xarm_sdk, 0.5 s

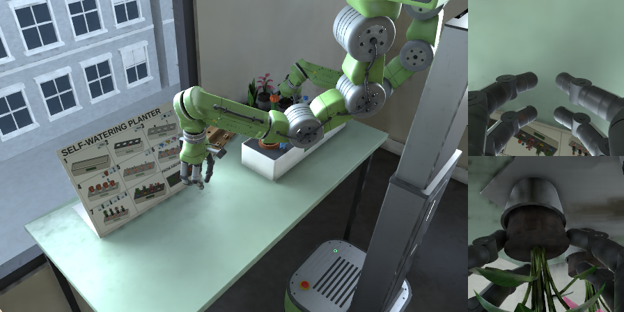R 578 -213 873, 50 -28 -82, 50 87 0, 50, tips 18 -41 146, 18 25 145, -18 38 146, -18 -19 143. L 344 519 1000, -1 0 -100, -28 96 0, 16, tips 19 16 147, 18 -16 146, -18 -16 147, -18 16 146. Base. Camera -309 1069 1744, 54 -58 -61, -73 -68 0
right.set_servo_cartesian([578.2, -212.9, 873.1, 179.7, 34.9, 150.0])
right.set_gripper_position(336)
right.move_thumb(18.3, -40.6, 146.1)
right.move_index(18.4, 25.2, 145.1)
right.move_middle(-18.4, 38.1, 146.1)
right.move_ring(-18.4, -18.8, 143.3)
left.set_servo_cartesian([344.1, 519.0, 1000.3, 179.9, -0.3, -163.7])
left.set_gripper_position(105)
left.move_thumb(18.7, 15.9, 146.5)
left.move_index(18.4, -15.6, 146.3)
left.move_middle(-18.4, -16.0, 146.6)
left.move_ring(-18.4, 15.8, 146.1)
base.move(0.0, 0.0, 0.0)

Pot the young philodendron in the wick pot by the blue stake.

right.set_servo_cartesian([576.0, -211.2, 927.5, 179.8, 35.0, 150.6])
right.set_gripper_position(236)
right.move_thumb(18.3, -28.5, 145.0)
right.move_index(18.4, 8.2, 139.5)
right.move_middle(-18.4, 14.6, 141.1)
right.move_ring(-18.4, -18.3, 143.8)
left.set_servo_cartesian([344.0, 519.0, 1000.4, 179.9, -0.3, -163.7])
left.set_gripper_position(107)
left.move_thumb(18.8, 15.4, 145.7)
left.move_index(18.4, -15.2, 146.2)
left.move_middle(-18.4, -16.3, 146.5)
left.move_ring(-18.4, 15.9, 146.1)
base.move(0.1, 0.0, 0.0)
